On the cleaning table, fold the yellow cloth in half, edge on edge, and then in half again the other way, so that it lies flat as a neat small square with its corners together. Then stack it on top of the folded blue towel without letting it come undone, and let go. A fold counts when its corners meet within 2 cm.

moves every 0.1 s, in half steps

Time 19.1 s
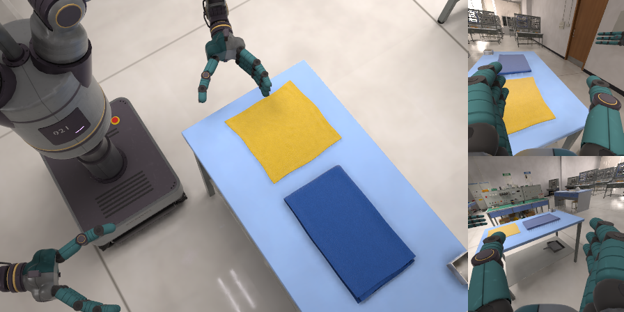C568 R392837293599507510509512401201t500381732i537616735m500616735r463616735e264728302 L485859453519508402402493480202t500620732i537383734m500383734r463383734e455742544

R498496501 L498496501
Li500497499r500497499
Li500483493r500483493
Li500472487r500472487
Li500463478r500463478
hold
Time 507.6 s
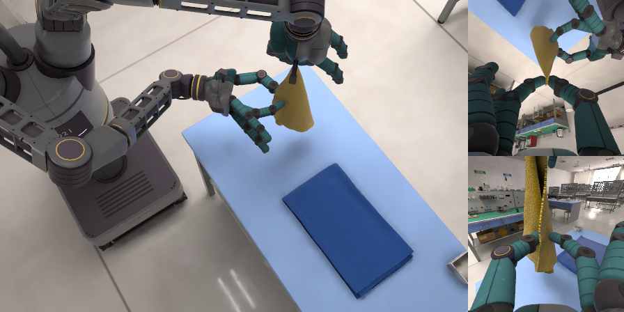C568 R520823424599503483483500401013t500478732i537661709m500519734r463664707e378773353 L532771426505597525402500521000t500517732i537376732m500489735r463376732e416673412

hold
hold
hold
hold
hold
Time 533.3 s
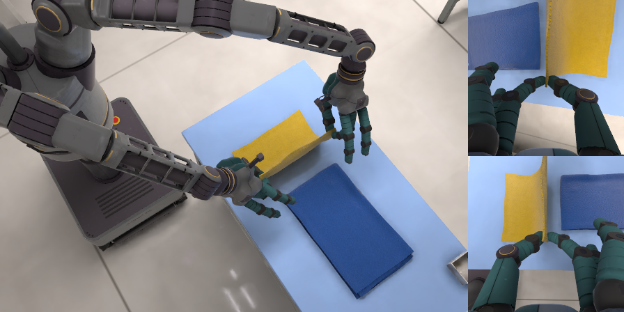C568 R507868372547583531555500417000t500486733i537624732m500514735r463624732e377726361 L572862413492593465448526581000t500517732i537376732m500489735r463376732e474738442

hold
hold
hold
hold
hold
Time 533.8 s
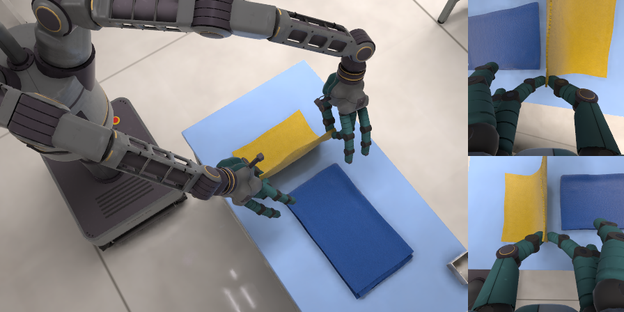C568 R507868372547583531555500417000t500486733i537624732m500514735r463624732e377726361 L572862413492593465448526581000t500517732i537376732m500489735r463376732e474738442

hold
hold
hold
hold
hold
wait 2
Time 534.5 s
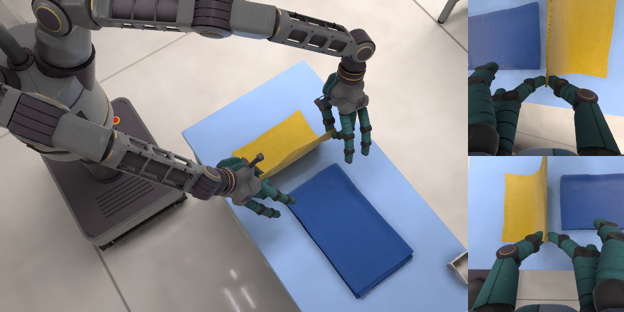C568 R507868372547583531555500417000t500486733i537624732m500514735r463624732e377726361 L572862413492593465448526581000t500517732i537376732m500489735r463376732e474738442

hold
hold
hold
hold
hold
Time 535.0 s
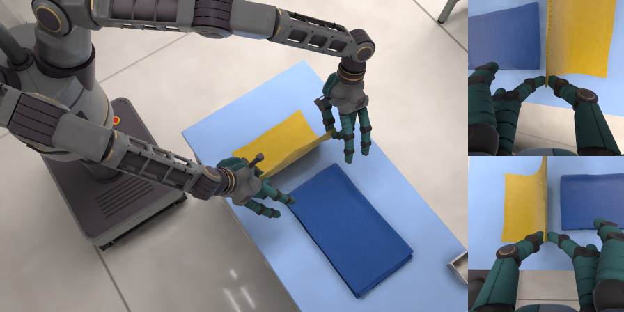C568 R507868372547583531555500417000t500486733i537624732m500514735r463624732e377726361 L572862413492593465448526581000t500517732i537376732m500489735r463376732e474738442

hold
hold
hold
hold
hold
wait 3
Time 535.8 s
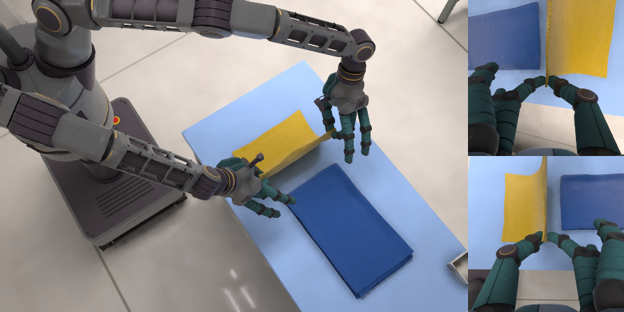C568 R507868372547583531555500417000t500486733i537624732m500514735r463624732e377726361 L572862413492593465448526581000t500517732i537376732m500489735r463376732e474738442

hold
hold
hold
hold
hold
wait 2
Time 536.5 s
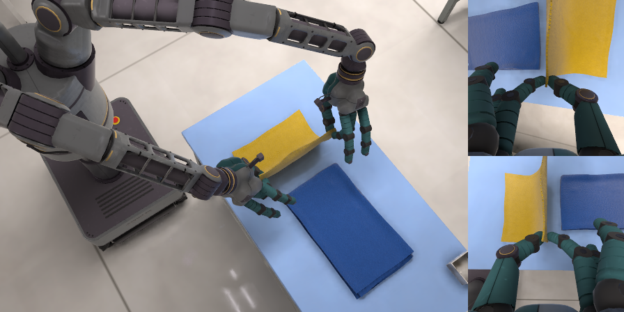C568 R507868372547583531555500417000t500486733i537624732m500514735r463624732e377726361 L572862413492593465448526581000t500517732i537376732m500489735r463376732e474738442

hold
hold
hold
hold
hold
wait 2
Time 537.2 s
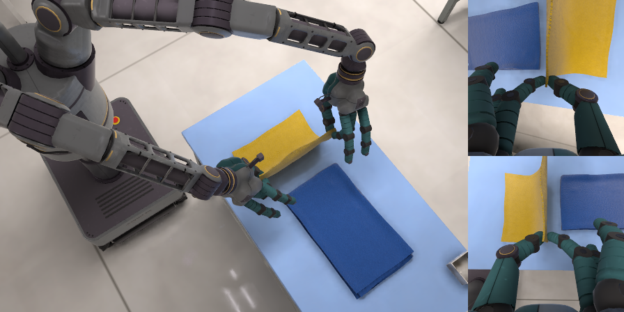C568 R507868372547583531555500417000t500486733i537624732m500514735r463624732e377726361 L572862413492593465448526581000t500517732i537376732m500489735r463376732e474738442

hold
hold
hold
hold
hold
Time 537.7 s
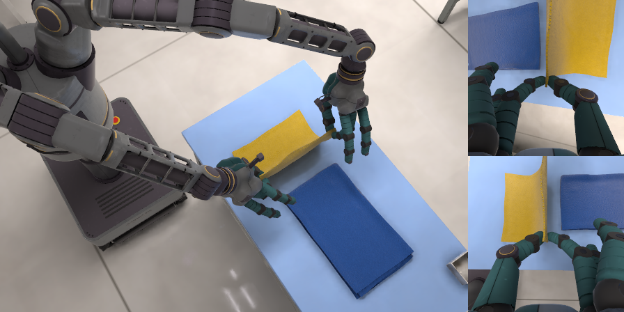C568 R507868372547583531555500417000t500486733i537624732m500514735r463624732e377726361 L572862413492593465448526581000t500517732i537376732m500489735r463376732e474738442

hold
hold
hold
hold
hold
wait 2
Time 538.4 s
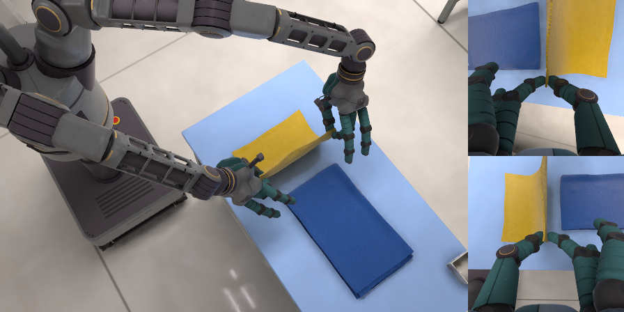C568 R507868372547583531555500417000t500486733i537624732m500514735r463624732e377726361 L572862413492593465448526581000t500517732i537376732m500489735r463376732e474738442

hold
hold
hold
hold
hold
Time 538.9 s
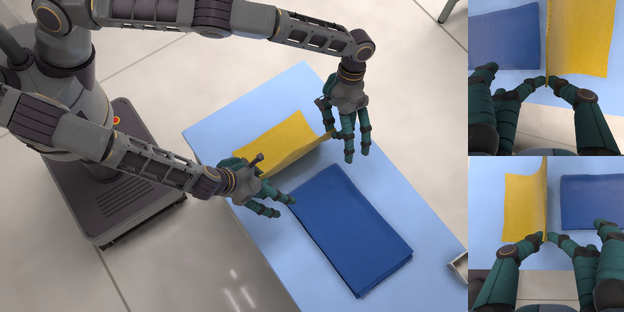C568 R507868372547583531555500417000t500486733i537624732m500514735r463624732e377726361 L572862413492593465448526581000t500517732i537376732m500489735r463376732e474738442

hold
hold
hold
hold
hold
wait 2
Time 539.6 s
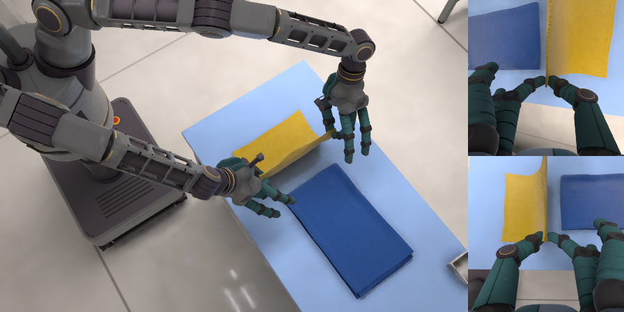C568 R507868372547583531555500417000t500486733i537624732m500514735r463624732e377726361 L572862413492593465448526581000t500517732i537376732m500489735r463376732e474738442

hold
hold
hold
hold
hold
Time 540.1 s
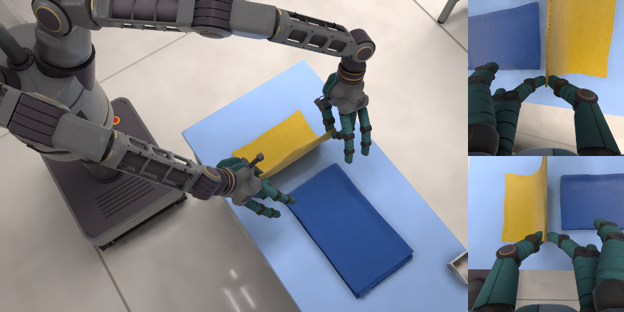C568 R507868372547583531555500417000t500486733i537624732m500514735r463624732e377726361 L572862413492593465448526581000t500517732i537376732m500489735r463376732e474738442

hold
hold
R488496516496500498500 L488494516
R480496530494500497500 L478494531497500499500
R472496544490500494500 L471492542496500498500
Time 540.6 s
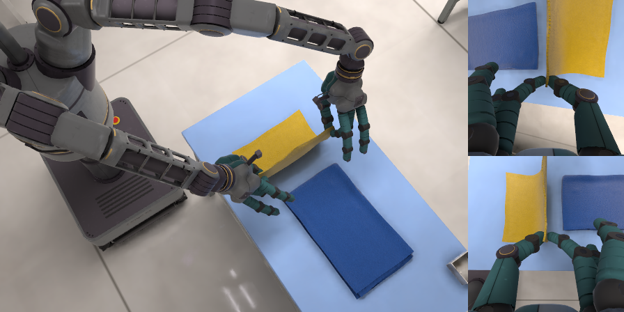C568 R506868374548583530555498417000t500486733i537624732m500514735r463624732e376724361 L570863415492593465448526581000t500517732i537376732m500489735r463376732e474735443

R469498547489500493500 L469494547495500496500
R466506549489500493500 L467500547496500498500
R468510546488500495500 L467508547496500498500
R472516544488498495500 L469514543496500498500
R474520543490498494500 L470518545496500498500e507504521
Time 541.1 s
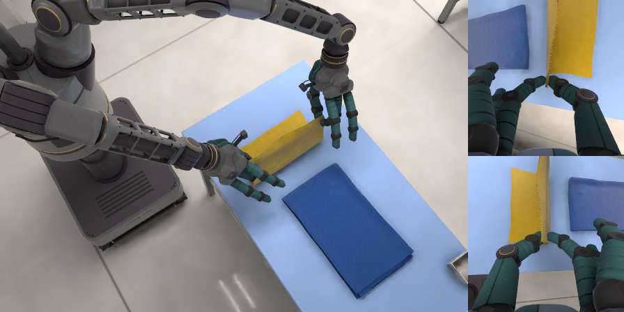C568 R498870386554582520554485417000t500486733i537624732m500514735r463624732e374716363 L563864427495592461449532580000t500517732i537376732m500489735r463376732e472724449

R473526538490498494500 L471522542495500499500e505510518
R474526535489500493500 L472526539496500498500e508512523
R477524532490500494500 L476524534496500498500e509514525
R480522530492498493500 L478524531496500498500
R484522525493498495500 L481524527496500498500
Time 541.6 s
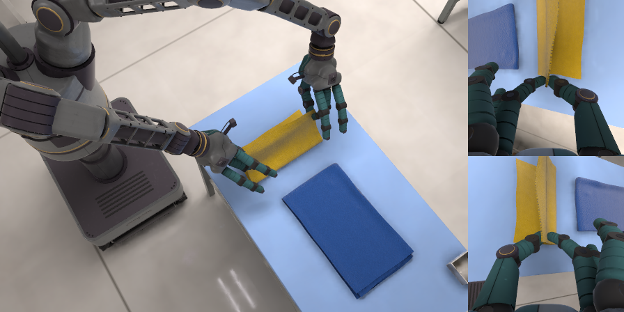C568 R492878396559580511553472420000t500486733i537624732m500514735r463624732e375719363 L556873438498590456450537578000t500517732i537376732m500489735r463376732e473724455

R483528523493500495500 L481526523496500498500
R483526523493500495500 L482528524496500498500
R484526521493500495500 L483528523496500498500
R485524518493500495500 L484524521496500498500
R487520517494500497500 L486518515
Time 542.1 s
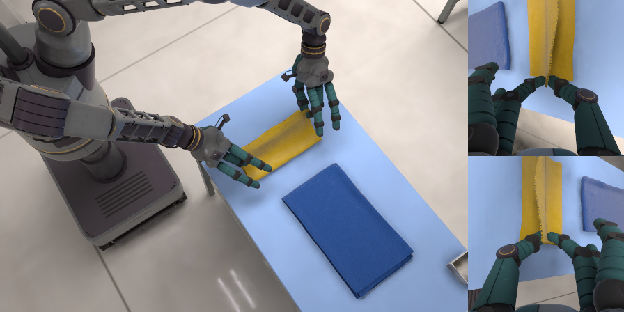C568 R489886401563577505552463423000t500486733i537624732m500514735r463624732e379725365 L552881443500588452451541577000t500517732i537376732m500489735r463376732e475727461

R492510509496500498500 L491508512499500498500
hold
hold
L497494499
hold
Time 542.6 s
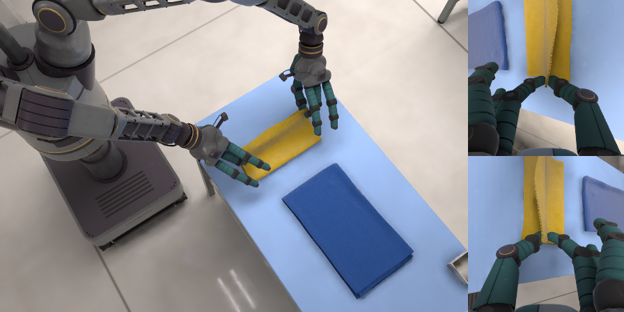C568 R488888402564577504551461423000t500486733i537624732m500514735r463624732e380726365 L552883445500588452451542576000t500517732i537376732m500489735r463376732e475727462

hold
hold
hold
R496496500499500498500 L499496498
hold
hold
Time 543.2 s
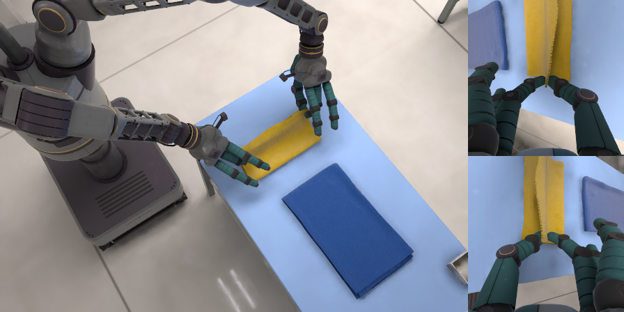C568 R488888402564577504551461423000t500486733i537624732m500514735r463624732e380727365 L552883444500588452451542576000t500517732i537376732m500489735r463376732e475728462

hold
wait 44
R498502504 L496502505
R495508507497500499500 L493510508497500499500
R493512508496500498500 L492514509
R493510508 L493514511
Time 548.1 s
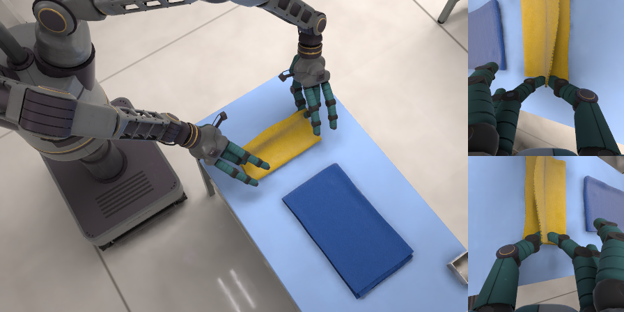C568 R488890403565576503551459424000t500486733i537624732m500514735r463624732e381728366 L551886446500587451451543576000t500517732i537376732m500489735r463376732e476730464

R492512507496500498500 L491514508499498498500
R492512507 L492514507e506524503
R493512508 L492514507498500497500e507526500
R494512506499500498500 L492514507e507526505
R494512506 L495514507499500498500
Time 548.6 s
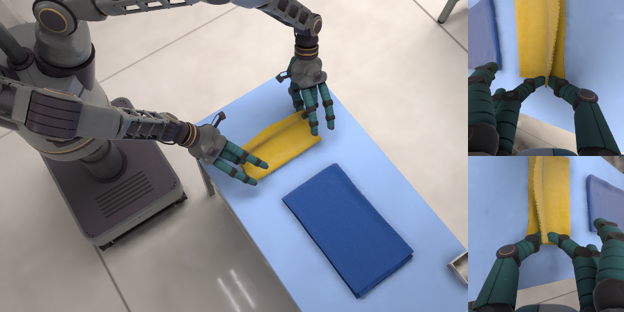C568 R486894405566575501550457425000t500486733i537624732m500514735r463624732e382732367 L550891447502587450452545575000t500517732i537376732m500489735r463376732e476733465

R494512506499500498500 L495512507499500498500
R497504502 L495506503
hold
hold
hold
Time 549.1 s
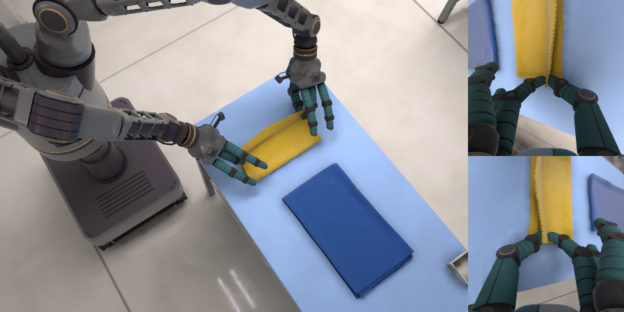C568 R486896405566575501550457425000t500486733i537624732m500514735r463624732e383734367 L550893448502586450452545575000t500517732i537376732m500489735r463376732e477734466

hold
hold
hold
hold
hold
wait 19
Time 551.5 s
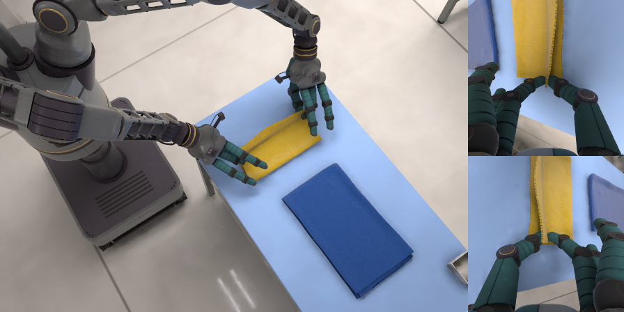C568 R486896405566575501550457425000t500486733i537624732m500514735r463624732e383734367 L550893448502586450452545575000t500517732i537376732m500489735r463376732e477734466

hold
hold
hold
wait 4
R494492506t500517492i500501500m500474488r500502499 L496492505t500484493i500499499m500526488r500498499
R493490508t500512494i500514493m500481492r500514493 L493488508t500488495i500486493m500518492r500486493
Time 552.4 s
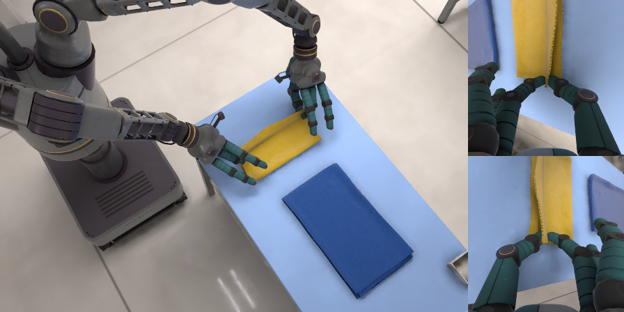C568 R486895406566575501550457425000t500486733i537625732m500514735r463625732e383734367 L549893449502586450452545575000t500517732i537375732m500489735r463375732e477734467

R492488509t500499498i500522488m500497497r500527485 L492488509t500500498i500473485m500501497r500478488
R492490509t500498499i500533479m500499499r500524486 L492488509t500499500i500472483m500498499r500471483
R492490509t500492499i500525483m500505499r500525483 L492488509t500506500i500475482m500492499r500478485
R492490509t500495500i500517487m500502500r500517487 L493488511t500503501i500484487m500495500r500483487
R492490509t500491500i500508493m500508500 L492490509t500509500i500490492m500491500r500489491
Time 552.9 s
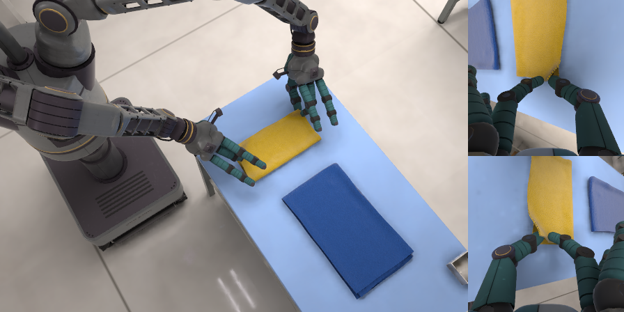C568 R484894408566575501550457425009t500480732i537662709m500517734r463662709e383732368 L548891451503586450452545575010t500520732i537338708m500482735r463341710e476731468

R492490509t500497500m500503500 L492490509t500502500m500497500
R493490508t500493500m500507500 L492490509t500507500m500494500
R493492508t500498500m500502500 L492490509t500502500m500498500
R493492508t500493500m500507500 L492492507t500507500m500493500
R494490506t500498500m500503500 L494490506t500502500m500498500
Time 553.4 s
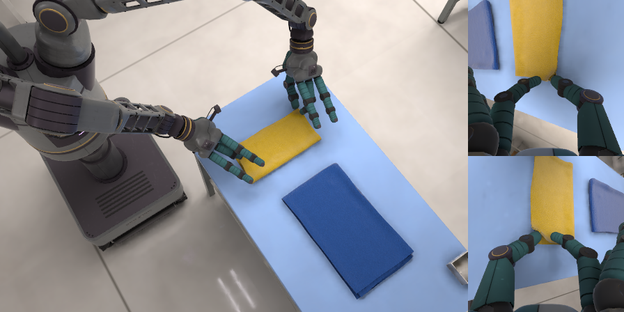C568 R483892410566575501550457425021t500474732i537664706m500524734r463664707e383730369 L546889453503586450452545575022t500526732i537336706m500476735r463335706e476730469

R491476505t500493500m500507500 L496472509t500507500m500494500
R489460504t500489500m500511500 L499452510502500499500t500511500m500490500
R497452495509500504500t500484500m500516500 L505430501511496499500t500516500m500485500
R509460483520500507500t500482500m500518500 L510422490519494496500t500518500m500482500e477440444
R522468469528500509500 L514426476523494496500
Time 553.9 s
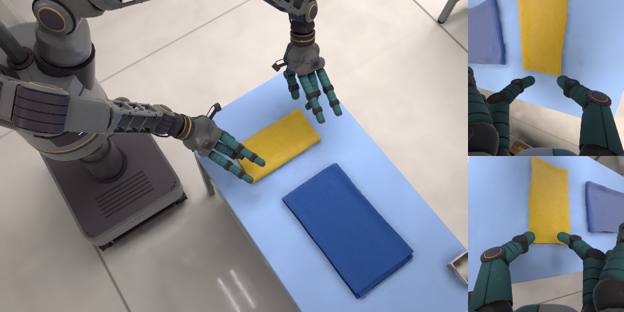C568 R483884409564577507551465421060t500455732i537665706m500544735r463664707e378723365 L548875453507590457450540577060t500545732i537336706m500457735r463335706e471717465

R527476466532498512500 L513438474524496498500
R531478469532498512500 L512452481520496498500
R527480471531498510500 L509464488515498498500
R523480475526498506500 L502482496
R518482476523498503500
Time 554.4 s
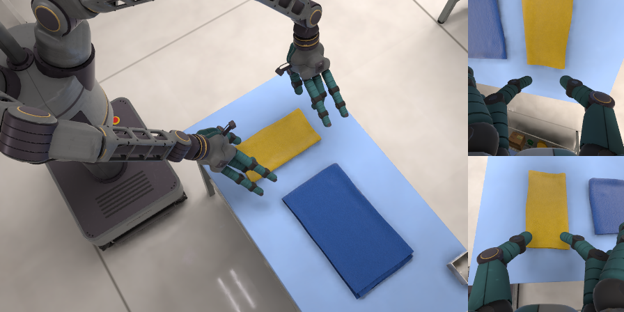C568 R491879403556578529554493416070t500450732i537665706m500548734r463664707e372727352 L551867451509595470448531580069t500550732i537336706m500452735r463335706e465706453

R512488481518500503500 L498496501500500500500
R510490485513502502500 L498494497
L497494499
R499494498502500499500
hold
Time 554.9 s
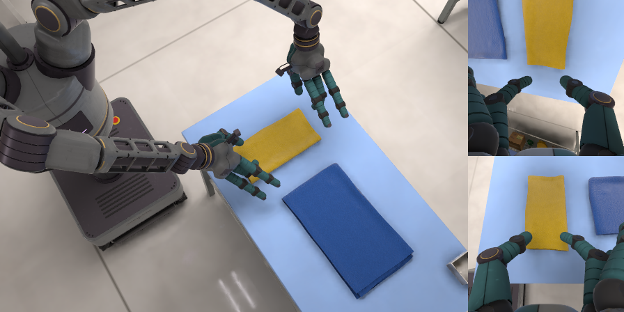C568 R493878400554577535554500416070t500450732i537665706m500548734r463664707e370730348 L551867450509595470448531580069t500550732i537336706m500452735r463335706e465706452

hold
R503508505497500502500t500503500m500497500 L495496499498502504500t500496500m500503500
R508520509495500507500t500505500m500495500 L489494497496504509500t500494500m500505500
R516532516493500511500t500505500 L486494499491506517500m500505500
R521538516488502516500t500505500m500495500 L479496500490506522500t500494500m500505500
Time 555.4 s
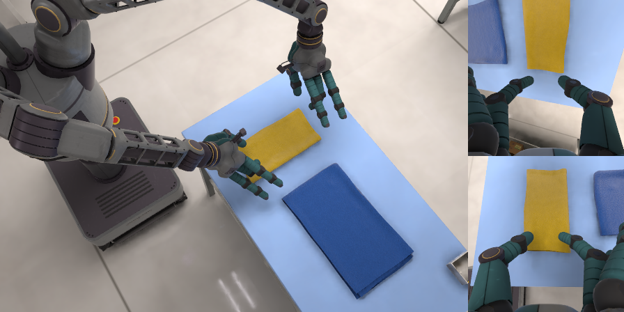C568 R495883402550580533554501416062t500454732i537665706m500544734r463664707e376730356 L549866449503594467448530580061t500546732i537336706m500456735r463335706e467710454

R521540516487502517500t500502500i500499501 L477496499486508529500t500495500m500505500
R519536517487500514500t500507498i500494506m500490498r500497503 L475494496485510530500t500498500m500501500
R512532509489500509500t500502500i500500501m500498500r500500499 L476494498485508530500t500494498i500504503m500507498r500502502
R506524506491502505500t500507498i500495504m500491498r500497502 L475494496485508527500t500499500i500501500m500502500r500501500
R502520503494502501500t500499501i500502498m500503501r500503497 L478494499489506520500t500496499i500501501m500505499r500501501
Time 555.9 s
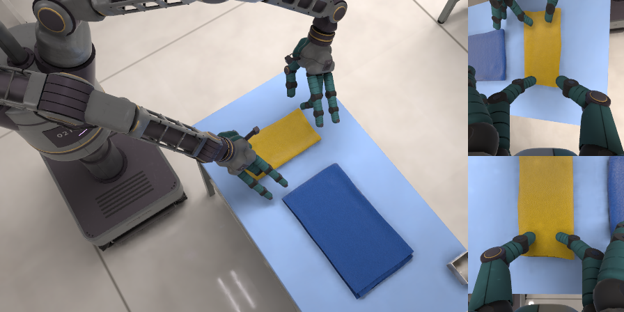C568 R500894404540588527554501416047t500460731i537659712m500535733r463661709e387734378 L542865448475586457448526582048t500540732i537338708m500463734r463339709e474725460

R500520504496500500500i500504497 L486496499492504514500t500501500i500497498m500499501r500498498
R498518501t500497501i500506494 L492496498t500501500
R497516499i500505496 L494498501497500502500r500497497
R496508500 Lr500497497
Rm500502500
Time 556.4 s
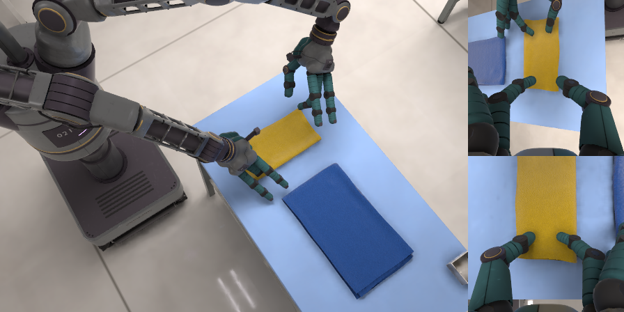C568 R500898405540588526554500416052t500458732i537664706m500539734r463664706e389738380 L541865448470584454448526581049t500540731i537335706m500463734r463339709e476731462

Rt500498500
Rm500502501
R495500499
R487500494m500502501
R474500487t500497501
R466500480m500503501
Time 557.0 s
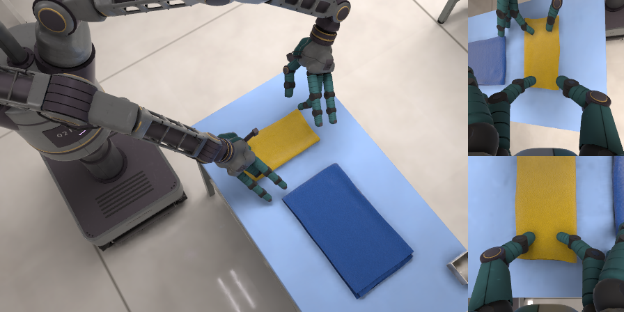C568 R498898404540588525554500416053t500458731i537664706m500539734r463664706e388736378 L541865448470584454448526581049t500540731i537335706m500463734r463339709e476731462

R459502477
R459502477
R459502477
R459502477m500503501
R457502476
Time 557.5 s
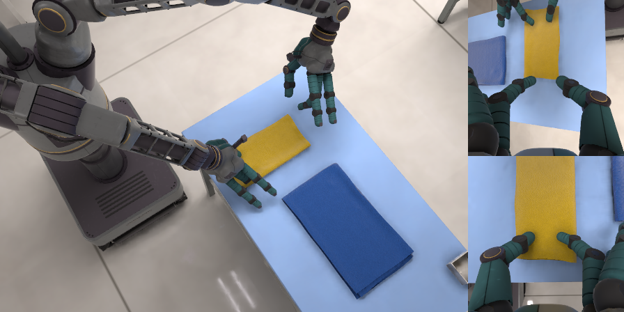C568 R489898398541588525554499416054t500457732i537664706m500540735r463664706e383733369 L541865448470584454448526581049t500540731i537335706m500463734r463339709e476731463

R458502475
R459502477t500497501m500503500
R458502478
R459502477
R459502477
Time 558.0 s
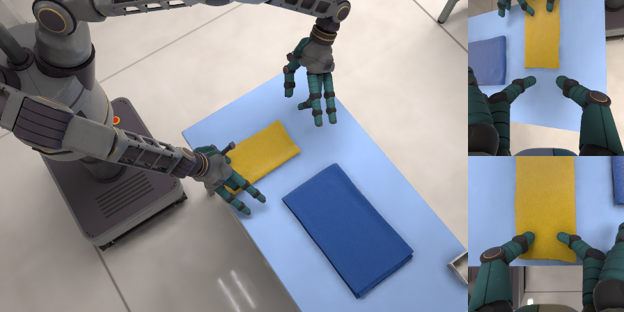C568 R479898391541588525553499416055t500457732i537664706m500540734r463664706e377730360 L541865448470584454448526581049t500540731i537335706m500463734r463339709e476731463

R458502478
R458502475
R459502477m500503501
R463502480
R469502483
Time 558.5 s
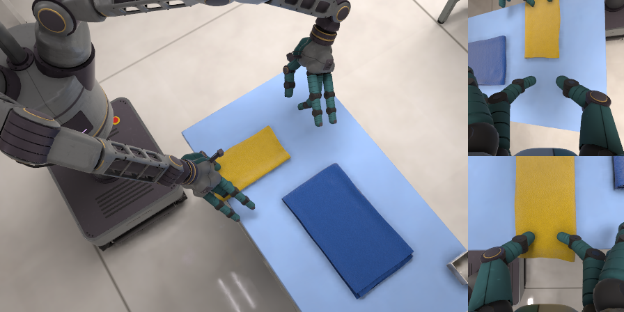C568 R469898385541588525554500416055t500457732i537664706m500540734r463664706e371728351 L541865448470584454448526581049t500540731i537335706m500463734r463339709e476731463

R481502490t500498501
hold
R496502500
hold
hold
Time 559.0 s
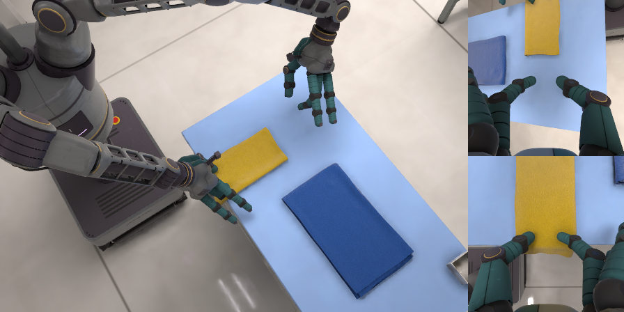C568 R467898384540588526554500416055t500457732i537664706m500540735r463664706e370728349 L541865448470584454448526581049t500540731i537335706m500463734r463339709e476731463

hold
hold
R493488500 L496494500
R489472497 L495494499e501512490
R485462495495498496500t500498500 L494494497e502512492
R480462493493496492500t500501500m500499500 L491496496
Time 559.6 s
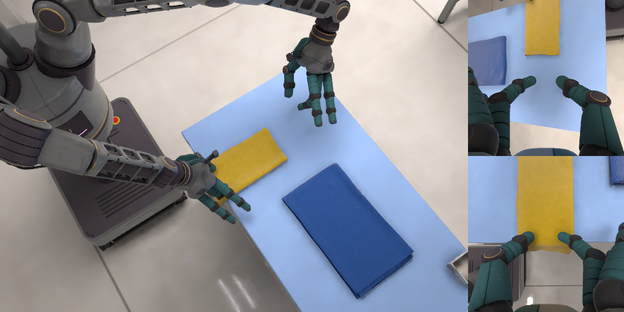C568 R466895383540588525554499416058t500456733i537664706m500542735r463664706e368723349 L541865448470584454448526581049t500540731i537336706m500463734r463339709e476731461

R475474493490494487500t500501499m500498499 L490496499
R472486491486490480500t500502499 L491496496
R465494490483488475500 L490496494
R461494488482488473500t500497500m500502500 L490496494
R461492488481488471500t500492500m500507500 L489494497
